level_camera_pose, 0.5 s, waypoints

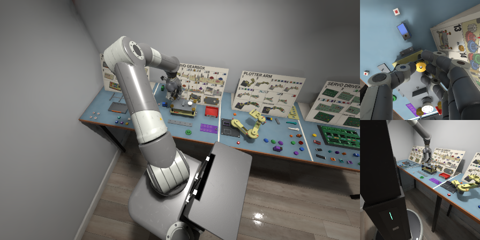R -45 757 722, 3 100 3, 63 -4 77, 19, tips 0 -20 175, 30 11 176, 0 23 178, -30 13 176. Base. Head -64 56. Camera 873, 0 83 56, 100 0 0
R489689431503600503563496577019t500500500i500500500m500500500r500500500 B500500500 E500500

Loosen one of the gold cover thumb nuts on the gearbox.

R489689431499600503461496592004t500508497m500492497
